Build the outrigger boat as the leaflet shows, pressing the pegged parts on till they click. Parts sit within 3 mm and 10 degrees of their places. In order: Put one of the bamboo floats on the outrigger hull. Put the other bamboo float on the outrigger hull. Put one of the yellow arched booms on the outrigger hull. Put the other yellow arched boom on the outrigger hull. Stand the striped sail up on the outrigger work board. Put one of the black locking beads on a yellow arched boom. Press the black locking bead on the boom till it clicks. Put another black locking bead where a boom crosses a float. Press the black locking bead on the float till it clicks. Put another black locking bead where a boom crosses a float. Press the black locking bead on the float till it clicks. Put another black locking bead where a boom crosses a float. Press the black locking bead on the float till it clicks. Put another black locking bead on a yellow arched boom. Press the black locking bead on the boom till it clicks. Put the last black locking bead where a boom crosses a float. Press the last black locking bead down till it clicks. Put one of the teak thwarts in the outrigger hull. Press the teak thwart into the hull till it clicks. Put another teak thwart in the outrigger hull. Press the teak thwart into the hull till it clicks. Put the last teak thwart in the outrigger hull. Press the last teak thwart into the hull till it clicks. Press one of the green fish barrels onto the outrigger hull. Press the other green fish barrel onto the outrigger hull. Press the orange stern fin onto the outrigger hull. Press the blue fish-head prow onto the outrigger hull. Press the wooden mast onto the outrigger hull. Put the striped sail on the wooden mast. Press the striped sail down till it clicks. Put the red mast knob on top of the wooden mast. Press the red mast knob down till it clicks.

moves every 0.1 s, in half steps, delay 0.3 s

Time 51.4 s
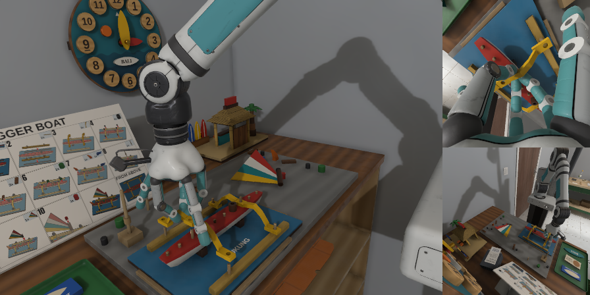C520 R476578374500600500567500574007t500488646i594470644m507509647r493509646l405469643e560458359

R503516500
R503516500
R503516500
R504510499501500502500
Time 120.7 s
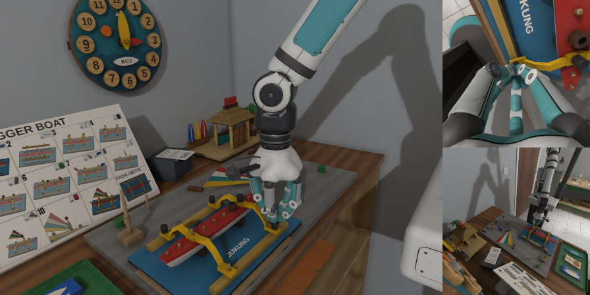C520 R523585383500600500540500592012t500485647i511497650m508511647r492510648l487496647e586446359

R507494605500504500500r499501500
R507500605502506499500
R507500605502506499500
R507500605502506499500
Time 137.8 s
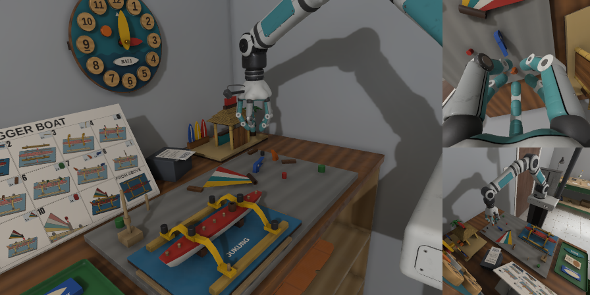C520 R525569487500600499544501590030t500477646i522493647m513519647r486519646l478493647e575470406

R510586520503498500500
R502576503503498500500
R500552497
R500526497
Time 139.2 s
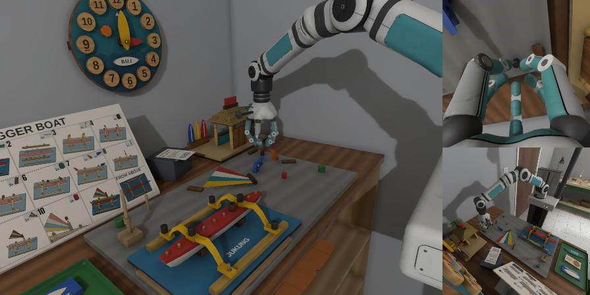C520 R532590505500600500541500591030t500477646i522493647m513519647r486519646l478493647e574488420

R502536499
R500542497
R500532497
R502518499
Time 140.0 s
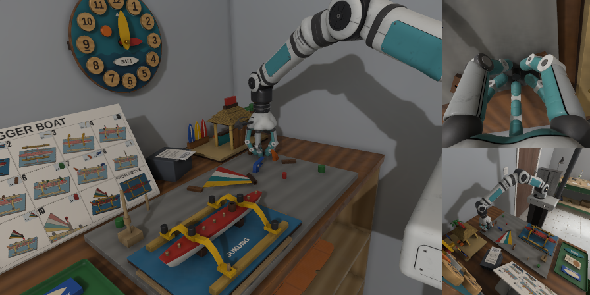C520 R532599505500600500541500591030t500477646i522493647m513519647r486519646l478493647e573493422

Rt500505500i495501500m497496500r503497500l505502500
hold
Rt500505500i495502500m497496500r503496500l505502500
Rt500505500i495502500m497495500r503496500l505502500
Rt500505500i495502500r503496500l505502500
Rt500505500i495502500m497495500r503496500l506502500
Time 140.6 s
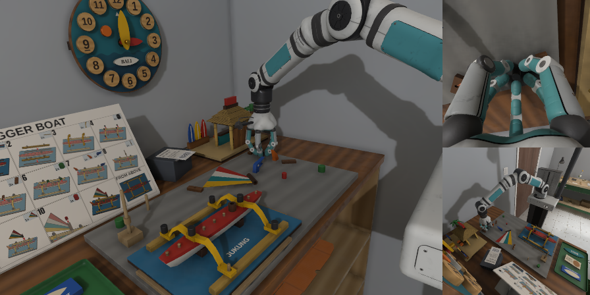C520 R532599504500600500541500591024t500480647i519493647m511516647r488517646l481494647e573492422

Rt500505500i495502500m497495500r503496500l506502500
Rt500501500i494502499m499499499r503496500l502500499
Rt500502498i496501497m497496497r502497498l505501497
Rt500506496i491503494m494492494r505493495l510503494
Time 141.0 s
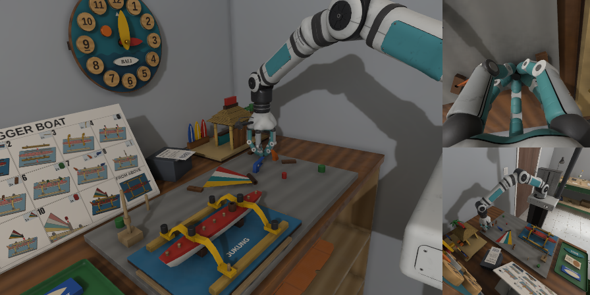C520 R532599504500600500541500591014t500486647i514495647m509512647r491513647l486496647e573492422

Rt500509495i488504492m492489492r507490492l514505492
R502496499m492489492
R502486499l513504492
R500472497m492490493
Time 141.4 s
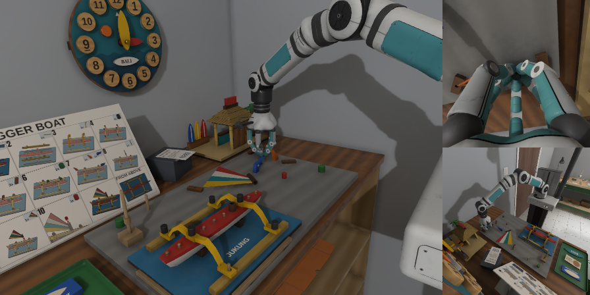C520 R532599504500600500541500591011t500487646i512496647m508511647r492511647l487496647e573493422

R500448493
R498428484
R492418463
R488418441
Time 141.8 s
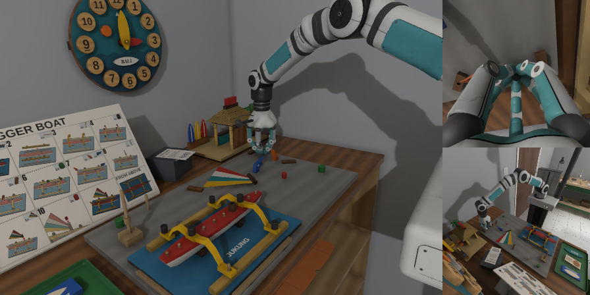C520 R532597504500600500541500591010t500488646i512496646m508510646r492511646l488496647e574491421

R484434419
R480456404
R477478397
R478492394
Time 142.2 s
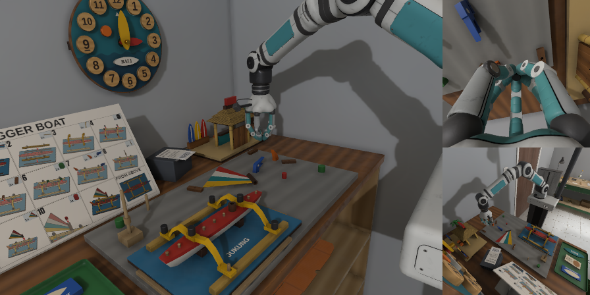C520 R530580497500600500541500591010t500488646i512496646m508510646r492511646l488496647e575478413

R476498392
R476498392
R478498394
R479498393
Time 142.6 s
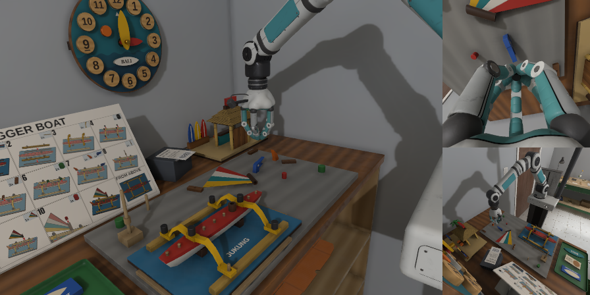C520 R525574475500600501541500591010t500488646i512496646m508510646r492511646l488496647e576465399

R479498393
R478498394498498501500i489505493
R478498394
R478498394
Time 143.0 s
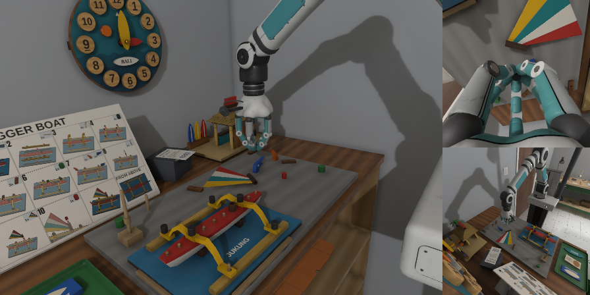C520 R520574451500600501541500591010t500488646i512496646m508510646r492511646l488496647e577457387

R478498394
R479498393
R479498396
R479498396
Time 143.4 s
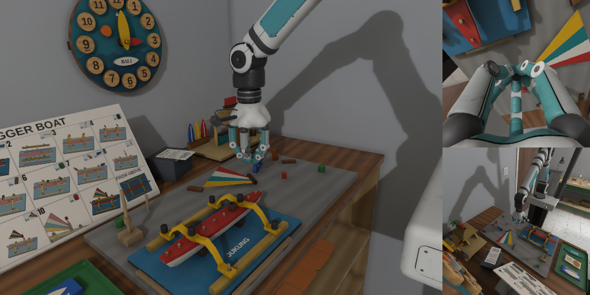C520 R514574428500600501540500592010t500488646i512496646m508510646r492511646l488496647e578452375

R478498394
R478498394
R480498394
R480498394
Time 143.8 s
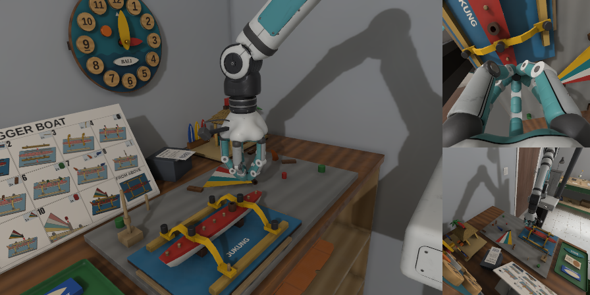C520 R509574404500600501540500592010t500488646i512496646m508510646r492511646l488496647e580449366

R478500394
R479504396
R480510400
R481518409
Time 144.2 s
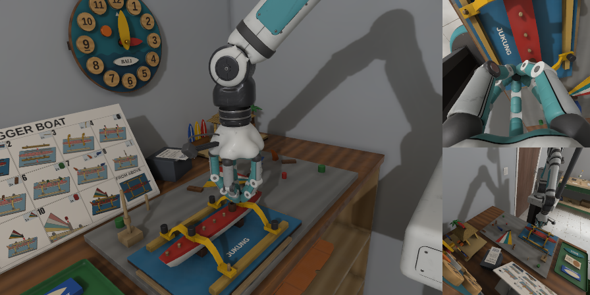C520 R504574381500600501540500592010t500488646i512496646m508510646r492511646l488496647e580447359

R488528434
R493532465
R499520488
hold
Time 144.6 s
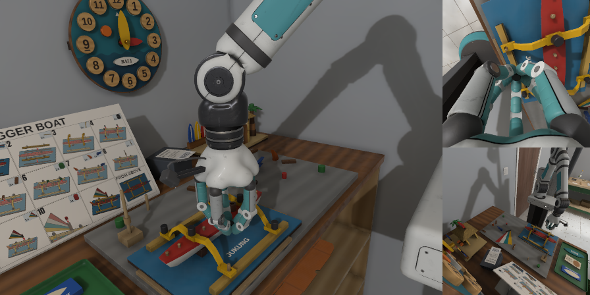C520 R498577359500600501540500592010t500488646i512496646m508510646r492511646l488496647e577448353

R503498500
R503498500500500500500
hold
Ri490505494m493490494r507490493l514504492
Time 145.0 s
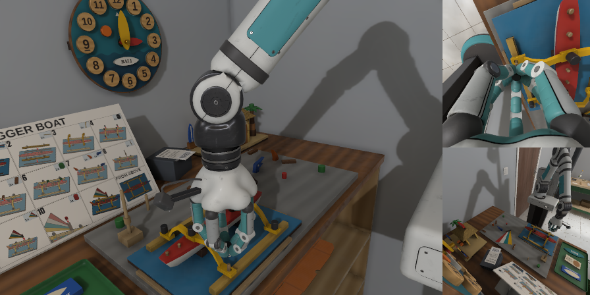C520 R497582354500600500540500592010t500488646i512496646m508510646r492511646l488496647e573450352

R501506502
R501516502
R503520500
R503520500
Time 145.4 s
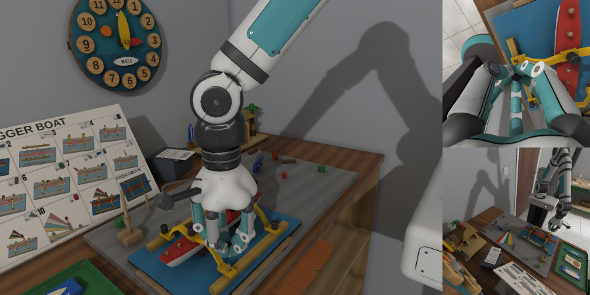C520 R497582354500600500540500592010t500488646i512496646m508510647r492511646l488496647e573450352

R503520500497500500500
R503520500
R503520500500500500500
R503518500
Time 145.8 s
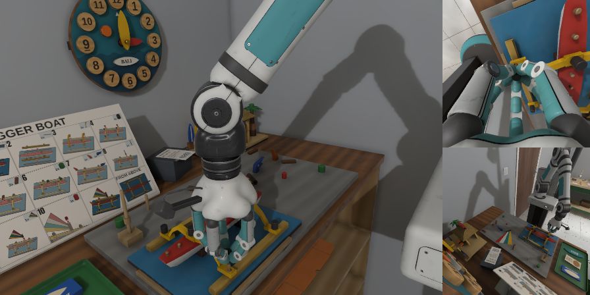C520 R497586354500600500540500592010t500488646i512496646m508511647r492511646l488496647e570451352

R503510500
hold
hold
hold
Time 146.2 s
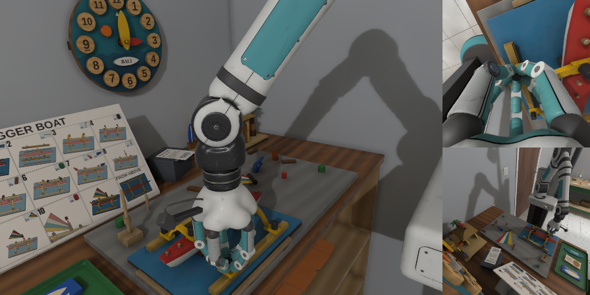C520 R497591354500600499540501592010t500488646i512496646m508511647r492511646l488496647e567453352

hold
hold
R504498502
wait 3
Rt500504498i494503497m496495497r504495497l507502496
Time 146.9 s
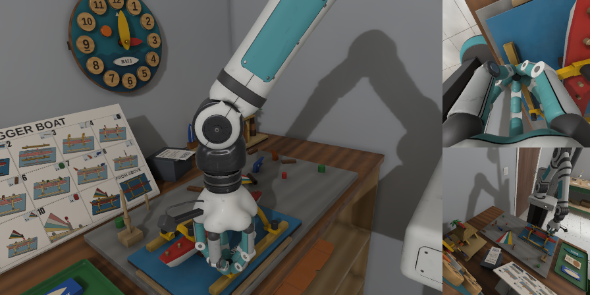C520 R498591354500600499540501592010t500488646i512496646m508511647r492511646l488496647e566453352

Rt500499500i499500500m500499500r500499500l501500500
Ri501500500m500501500r500501500l499500500
Rm500501500r499501500
Rt500500499i501500499m500501499l499500499
Rt500499499i501500499m501501499r499501499
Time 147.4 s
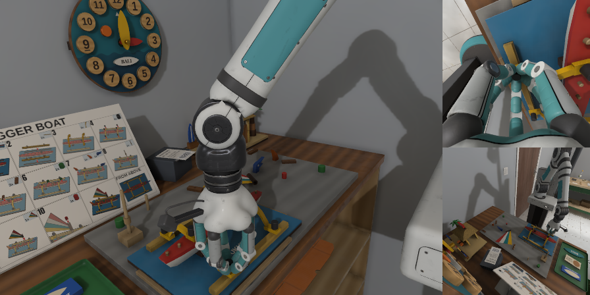C520 R498591354500600499540501592012t500486647i513496647m508511647r492511647l487496648e566453352

Rt500496499i504499499m503503499r498503499l496499499
Rt500495500i504499500
Rt500497500l496499500
Rt500499501r500501501
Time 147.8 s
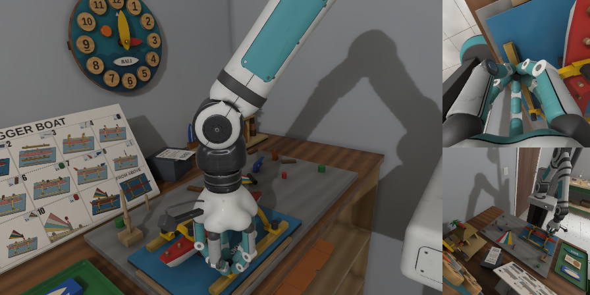C520 R498591354500600499540501592014t500485646i514495646m509512647r491513646l486496647e566453352

R503492500r500500501
R503482500
R503474500m499500500
R503472500501500502500
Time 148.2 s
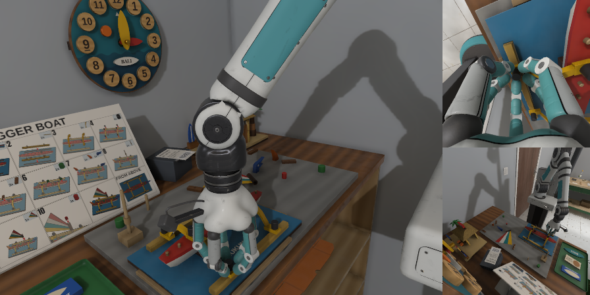C520 R498591354500600499540501592021t500482646i518494646m511515646r489515646l482495647e566453352

R503480500
R503490500
hold
hold
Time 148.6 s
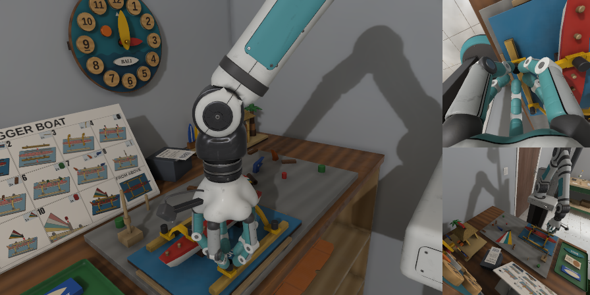C520 R498586354500600500540500592021t500482647i518494646m511515646r489515647l482495647e570451352

hold
Rt500503500i497501500m498497500r502497500l504501500
Rt500505500i496501500m498496500r503496500l505501500
Rt500505500i496501500m497496500r503496500l505501500
Rt500505500i495502500m497496500r503495500l505501500
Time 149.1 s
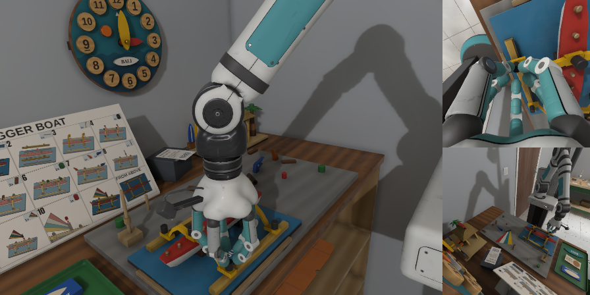C520 R498586354500600500540500592021t500482647i518494646m511515646r489515647l482495647e570451352

Rt500505500i495502500m497496500r503495500l505502500
Rt500505500i495502500m497496500r503495500l505502500
Rt500505500i494502500m497495500r504494500l506502499
Rt500506500i493502500m496494501r505493501l508502501
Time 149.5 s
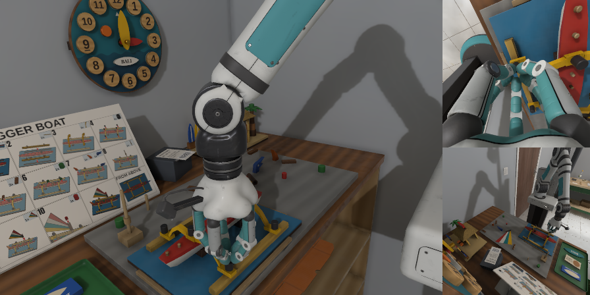C520 R498586354500600500540500592010t500488647i513496647m508511647r492510647l487496647e570451352

R503502500t500506499i491502501m495493501l509503501
R503510500t500507497i491503495m494493495r507491496l509503495
R503518500t500508495i489503494m493491494r508489494l512504494
R502520499t500508496i490503494m494491495r507490495l511503495
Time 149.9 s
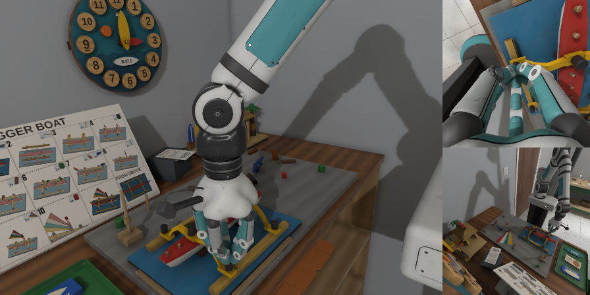C520 R498586354500600500540500592005t500490649i511497650m507509650r494509651l489497651e570451352

R502524499t500514492i481506489m488483490r513482489l521507490
R503528500t500513493i481506490m488484490l520506490
R503532500t500510495i486505493m491488493r510487492l515505493
Rt500511494i485505492m490488492r509487492l516505492
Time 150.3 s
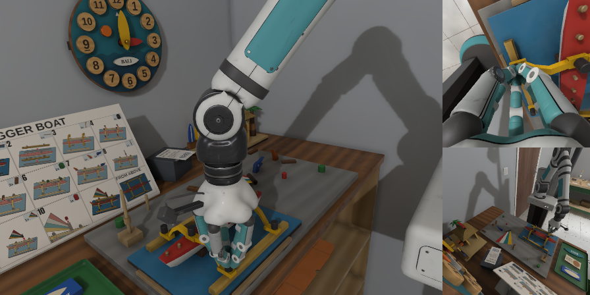C520 R498588354499600500540500592003t500491648i510497650m506508651r495508651l490497651e569452352

Ri484505491m490487491r510486491l516506491
Rt500510495i486505492m491489492r509488493l515505492
hold
R504520499
